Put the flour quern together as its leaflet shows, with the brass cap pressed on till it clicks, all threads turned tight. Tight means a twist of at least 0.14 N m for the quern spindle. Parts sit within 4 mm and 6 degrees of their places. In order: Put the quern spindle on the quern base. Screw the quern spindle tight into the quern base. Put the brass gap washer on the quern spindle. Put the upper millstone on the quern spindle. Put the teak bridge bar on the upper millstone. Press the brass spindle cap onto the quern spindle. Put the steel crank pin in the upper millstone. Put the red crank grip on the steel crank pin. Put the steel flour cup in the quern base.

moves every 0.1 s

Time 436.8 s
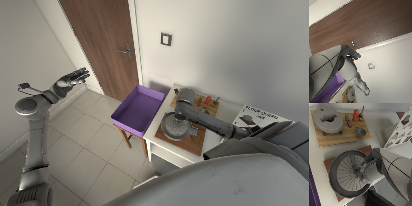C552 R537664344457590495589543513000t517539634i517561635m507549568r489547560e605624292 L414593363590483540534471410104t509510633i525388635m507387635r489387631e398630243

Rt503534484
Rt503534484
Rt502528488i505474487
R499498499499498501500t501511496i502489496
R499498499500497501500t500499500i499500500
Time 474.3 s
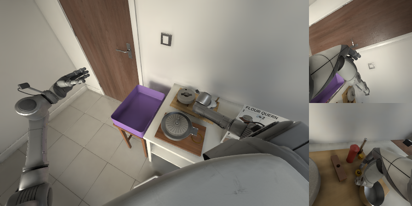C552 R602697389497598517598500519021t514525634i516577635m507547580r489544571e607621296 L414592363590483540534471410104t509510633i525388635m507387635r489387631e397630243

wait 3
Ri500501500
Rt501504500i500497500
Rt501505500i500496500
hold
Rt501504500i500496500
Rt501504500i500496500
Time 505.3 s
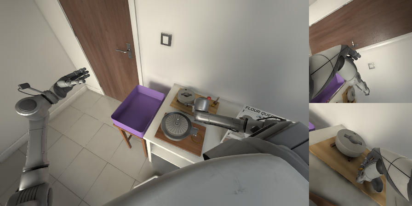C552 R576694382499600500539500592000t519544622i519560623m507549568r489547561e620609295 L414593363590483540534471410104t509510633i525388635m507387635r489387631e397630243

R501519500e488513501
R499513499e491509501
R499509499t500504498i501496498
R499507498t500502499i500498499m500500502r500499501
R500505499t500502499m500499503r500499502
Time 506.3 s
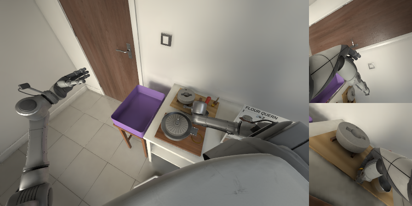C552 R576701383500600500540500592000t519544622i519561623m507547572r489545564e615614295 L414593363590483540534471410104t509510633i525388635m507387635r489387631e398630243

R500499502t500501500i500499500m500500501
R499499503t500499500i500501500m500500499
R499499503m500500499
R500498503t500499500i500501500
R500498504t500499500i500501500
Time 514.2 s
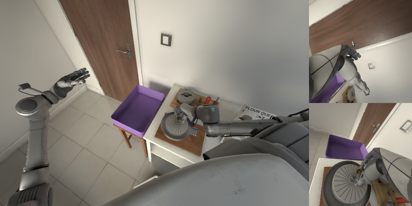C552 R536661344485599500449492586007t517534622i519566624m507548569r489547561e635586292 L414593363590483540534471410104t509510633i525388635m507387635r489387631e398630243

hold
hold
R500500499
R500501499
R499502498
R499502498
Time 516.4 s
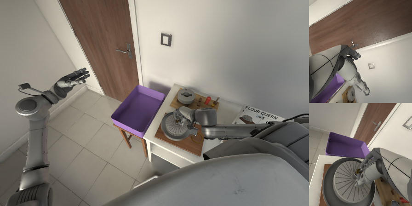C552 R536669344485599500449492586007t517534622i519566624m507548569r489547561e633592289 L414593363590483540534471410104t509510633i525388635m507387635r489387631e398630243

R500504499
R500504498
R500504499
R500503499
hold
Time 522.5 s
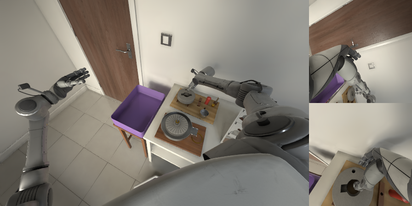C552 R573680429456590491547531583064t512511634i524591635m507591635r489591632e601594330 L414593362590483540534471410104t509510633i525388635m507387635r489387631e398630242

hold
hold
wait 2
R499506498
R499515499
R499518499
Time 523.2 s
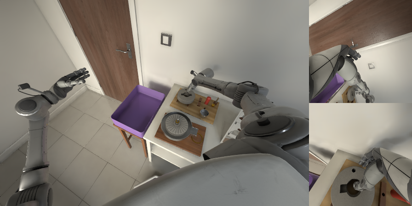C552 R573684429456589491546531583064t512511634i524591635m507591635r489591632e599595330 L414593363590483540534471410104t509510633i525388635m507387635r489387631e398630242

R500515499501501500500
R499512498
R500510498
R500509498
R499508498
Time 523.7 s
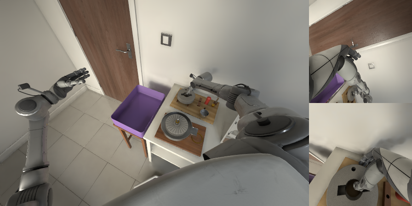C552 R573691429456589492547531583064t512511634i524591635m507591635r489591632e594600331 L414593362590483540534471410104t509510633i525388635m507387635r489387631e398630242

R498505498
hold
hold
hold
Rt501503500i500497500m500496500r500497500
Rt501505500i500495500m500495500r500495500
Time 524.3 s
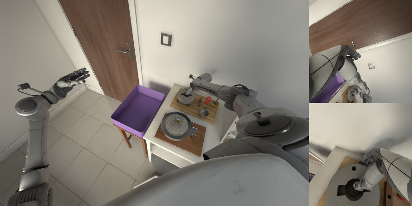C552 R573692429456589492547531583060t512512634i524589635m507589635r489590632e592601331 L414593362590483540534471410104t509510633i525388635m507387635r489387631e398630242

Rm500495500r500495500
Rt501504500i500495500m500495500r500495500
Rt501504500i500495500m500495500r500495500
Rt501504500i500495500m500500499r500495500
Rt501504500i501500500m500501499r500495500
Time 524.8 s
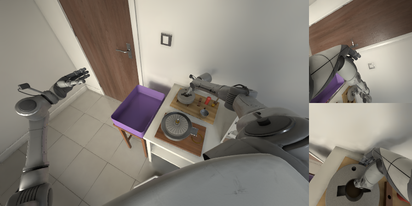C552 R573692429456589492547531583049t513519634i525583636m507585635r489582632e592600331 L414593362590483540534471410104t509510633i525388635m507387635r489387631e398630242

Ri500501500m500501500r500495500
Rt501503501i500501500r499500500
Rt501503500
Rt500505500i500496500m500498500r500498499
R500498498t501518496i499488498m500494499r500496499
Rt503531491i499481496m500490498r500494499
Rt503535488i498480495m500489497r500494499
Rt503536488i498478495m499488497
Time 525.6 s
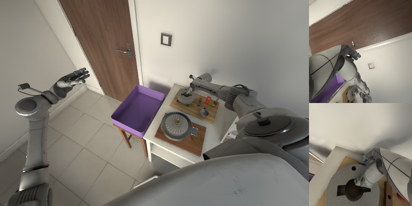C552 R573692429456590492547530583043t514524634i525581635m507584635r488581631e593601331 L414593362590483540534471410104t509510633i525388635m507387635r489387631e398630242

Rt503535488r500494499
R500494498t503535488
R499488498t503535487e504492503
R499479497t503535488
R498469495500502501500t503536488m500488497
R496463486499504501500t503536487
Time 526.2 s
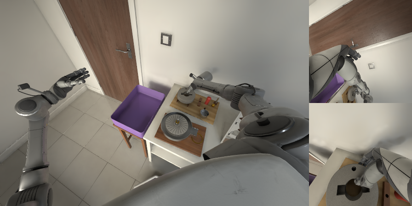C552 R572687427457590493548529583044t514523634i525581635m506584635r488581631e599597328 L414593362590483540534471410104t509510633i525388635m507387635r489387631e397630241

R492455473499504501500t503536487
R488458460498505501500t503536487
R485465453498505502500t503536487
R483472451498504502500t503536487
R483473451497504502500t503536487
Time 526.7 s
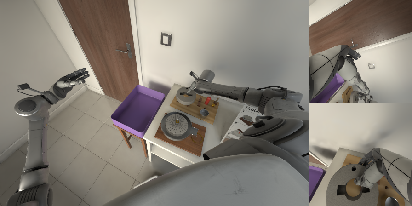C552 R566670409457590499556528578044t514523634i525581635m506584635r488581631e618589316 L414593362590483540534471410104t509510633i525388635m507387635r489387631e397630242

R483471451497505502500t503536487e520486485
R482472450497505502500t503536487e517486486
R482473450497504502500t503536487e514487488
R483474450497504502500t503536487e512487490
R483474450497504502500t503536487e511487491
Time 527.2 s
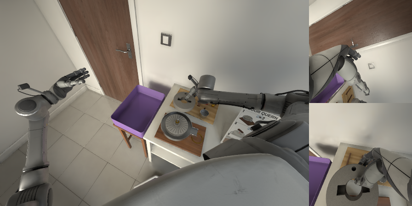C552 R558658385457590503563528573044t514523634i525582635m506584635r488581631e628583306 L414593362590483540534471410104t509510633i525388635m507387635r489387631e397630242

R482474450497504502500t503536487e509490491
R482474451498504502500t503536487e506492493
R482475450498504502500t503536487e505494494
R483481451497505502500t503536487e501502495
R484493455497505502500t503536487e497513494
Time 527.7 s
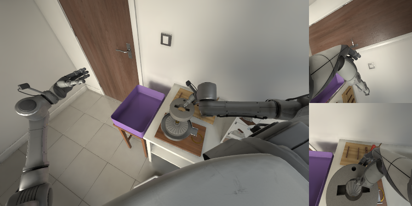C552 R549647360457590507569528566044t514523634i525581635m506584635r488581631e632582301 L414593363590483540534471410104t509510633i525388635m507387635r489387631e397630242

R488508467497505502500t502536487r501494499e494520494
R494521482t502536487e493521493
R498526494t502536487e494517494
R500526498t502536487e495514495
R499525498t502536487e495512496
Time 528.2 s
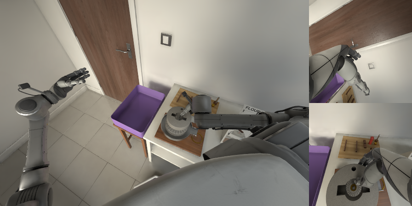C552 R546658352457590508572529563044t514523634i525581635m507584635r489581631e629593297 L414593363590483540534471410104t509510633i525388635m507387635r489387631e397630242

R500521497t502536487e495510496
R499514497t502536487e496506498
Rt502536487e499500501
R500497498t502537487
Rt502537487
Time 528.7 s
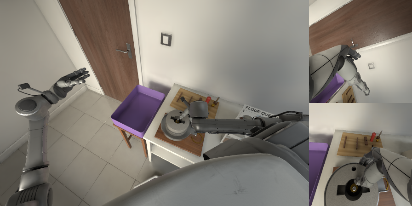C552 R546666352457590508572529563044t514523634i525581635m507584635r489581631e627597295 L414593363590483540534471410104t509510633i525388635m507387635r489387631e397630242

Rt502536487
R500496498498500503500t502536487
R500499499495499506500t502536487
R500500499495499506500t502536487
R500500499t502537487
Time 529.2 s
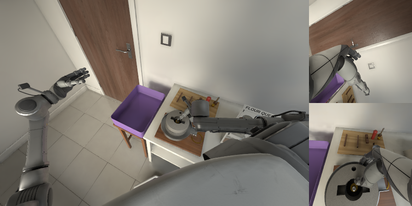C552 R545668352453588504570534562044t514523634i525581635m507584635r489581631e628596295 L414593363590483540534471410104t509510633i525388635m507387635r489387631e397630242

R501500499498500502500t502536487
R500501498t502536487
R500499498t502536487
Rt502536487
R500496498t502537487
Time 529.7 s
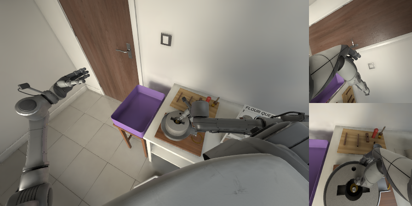C552 R546670352453588504570535562044t514523634i525581635m507584635r489581631e628597294 L414593363590483540534471410104t509510633i525388635m507387635r489387631e397630242

Rt502536487
R500495498498500502500t502536487
Rt502537487
Rt502537487r500495499
R500496498498500502500t502536487
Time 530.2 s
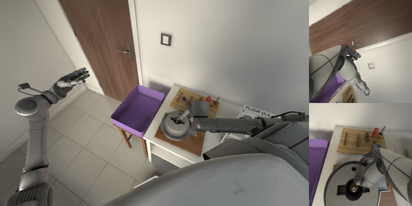C552 R545670352452588503570536562044t514523634i525581635m507584635r489581631e628597294 L414593363590483540534471410104t509510633i525388635m507387635r489387631e397630242

R500497499t502536487
R500497499498499502500t502536487
R500498499t502536487e499497503
R500497498498500502500t502536487e499497503
Rt502537487e500497503
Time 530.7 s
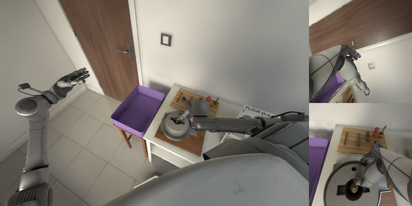C552 R545671352452588502569537562044t514523634i525581635m507584635r489581631e628597295 L414593363590483540534471410104t509510633i525388635m507387635r489387631e398630242

Rt502537487e500497504
Rt502537487e500497503
Rt502537487e500497503
Rt502537487e500497503
Rt502537487e500497503
R500499498500500501500t500519495i499489498m500494499r500497500e500497503
Rt500501500i500499500m500499500r500499500
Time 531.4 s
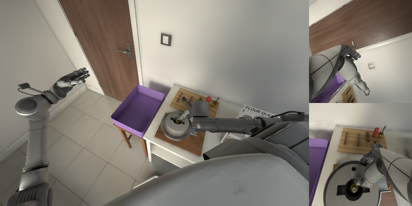C552 R545671352452588503570536562044t514523634i525582635m507584635r489581631e628597295 L414593363590483540534471410104t509510633i525388635m507387635r489387631e397630243

R500497498t500499500i500501500m500501500r500501500
Rm500501500r500501500
R499497499t500500499i500501500m500501500r500501500
Rm500501500r500501500
R500494498t500497500i500503500m500503500r500504500
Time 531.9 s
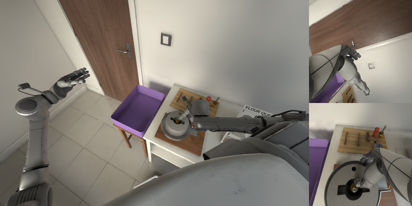C552 R545670352451587502569537562050t514520634i525585635m507587635r488584631e628596296 L414593363590483540534471410104t509510633i525388635m507387635r489387631e398630243

R500488498m500503500r500504500
R500482499m500502500r500502500
R500478499t500498500i500499500m500499500r500499500
R500474499m500498500r500498500
R500470499i499497500m500497500r500498500e504481510
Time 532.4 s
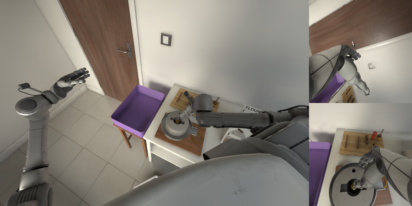C552 R545659352451587502569537562054t513517634i525586635m507588635r488585631e631591297 L414593363590483540534471410104t509510633i525388635m507387635r489387631e398630243

R499472498t500501500m500497500
R499476498t500501500m500497500
R500483499
Rm500498500
R500497499
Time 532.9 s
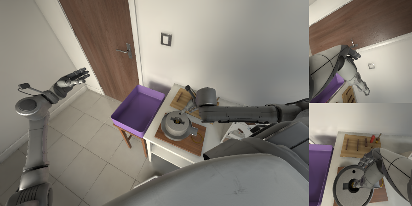C552 R546651352451587502569537562050t513518634i524584635m507584635r488585631e632584300 L414593363590483540534471410104t509510633i525388635m507387635r489387631e398630243

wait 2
Rt500499500i500501500m500499500
Rt499493501i499508502m499490497r500493498
Rt497484501i495519501m499472478r499475487
Rt496478500i494520500m500466457r500463465
Rt497480498i494518497m500479458r501470451
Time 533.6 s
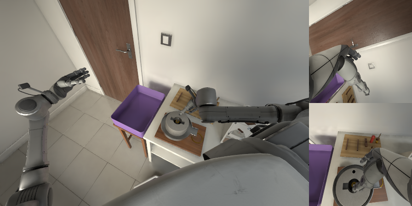C552 R546651352451587502569537562064t510498635i519605636m506550601r488550605e632584300 L414593363590483540534471410104t509510633i525388635m507387635r489387631e398630243

Ri498510498m500493473r502485460
Ri498505498m501499487
Rm501499493r500499493
Rr500501495
R503501503500503499500t501505500i500499500
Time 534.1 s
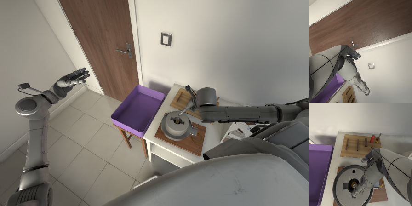C552 R546651352451587502569537562071t509491633i517607636m507547580r489543573e632584300 L414593363590483540534471410104t509510633i525388635m507387635r489387631e398630243

R510505510500507497500t501508501i499496500
R517509517501512496500t502510500i500494499
R523511522501515495500t502510500i500496498
R525512524501517494500t502510500i500497498e492509507
R525513525501517493500t502510500i500496499e490511509
